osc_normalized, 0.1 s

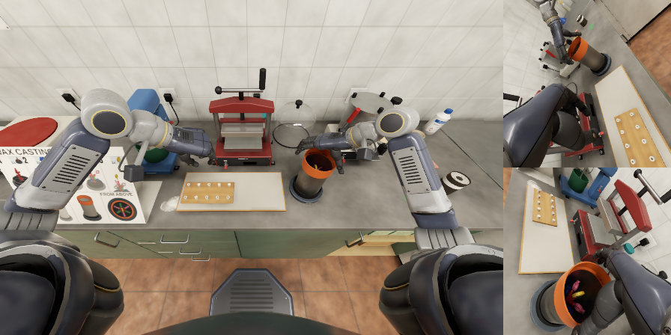R 471 -228 192, -2 0 -100, 57 82 -1, 96, tips 15 -30 113, 21 123 112, 4 122 115, -13 122 112, -29 119 91. L 412 141 263, 24 5 -97, -19 98 0, 13, tips 15 -28 125, 15 -67 125, 6 -43 74, -10 -40 66, -21 -39 60. Base. Head 0 53. Camera 108 0 640, 61 0 -80, 0 -100 0

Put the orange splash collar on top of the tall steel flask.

[0.000, 0.000, 0.000, 0.000, 0.000, 0.000, -1.00, 0.000, 0.000, 0.000, 0.000, 0.000, 0.000, 0.000, 0.000, 0.000, 0.000, 0.000, 0.000, -0.004, 0.008, -0.009, 0.000, 0.000, 0.000, 0.000, 0.000, 0.000, 0.75, 0.000, 0.000, 0.000, 0.000, 0.000, 0.000, 0.000, 0.000, 0.000, 0.000, 0.000, 0.000, 0.000, 0.000, 0.000, 0.000, 0.000, 0.000, 0.000, 0.000]
